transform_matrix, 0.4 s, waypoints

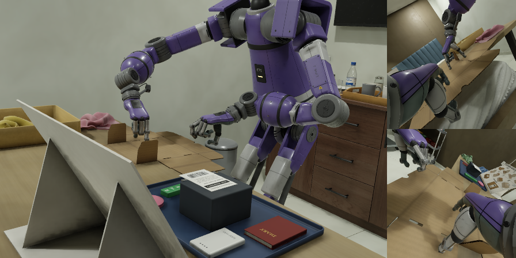R 511 -88 19, 0 0 -100, 11 99 0, 62, tips 15 -6 125, 15 99 126, 6 44 74, -10 40 66. L 333 30 12, 37 -12 -92, -87 29 -39, 27, tips 16 -18 107, 16 -76 108, 6 -44 74, -10 -40 66. Base. Camera 1156 1148 417, -56 -79 -25, -82 57 4
right matrix: -0.994 0.113 -0.001 0.511 0.113 0.994 -0.001 -0.088 0.001 -0.001 -1.000 0.019; gripper: 0.062; thumb: 0.015 -0.006 0.125; index: 0.015 0.099 0.126; middle: 0.006 0.044 0.074; ring: -0.010 0.040 0.066
left matrix: -0.314 -0.875 0.369 0.333 -0.949 0.291 -0.118 0.030 -0.004 -0.388 -0.922 0.012; gripper: 0.027; thumb: 0.016 -0.018 0.107; index: 0.016 -0.076 0.108; middle: 0.006 -0.044 0.074; ring: -0.010 -0.040 0.066
base: 0.000 0.000 0.000

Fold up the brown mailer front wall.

right matrix: -0.993 0.114 0.001 0.510 0.114 0.993 -0.001 -0.088 -0.001 -0.001 -1.000 0.005; gripper: 0.063; thumb: 0.015 -0.005 0.124; middle: 0.007 0.044 0.074; ring: -0.010 0.040 0.067
left matrix: -0.316 -0.874 0.369 0.350 -0.949 0.292 -0.120 0.029 -0.003 -0.388 -0.922 -0.011; thumb: 0.017 -0.018 0.107; index: 0.016 -0.075 0.108; ring: -0.010 -0.040 0.065
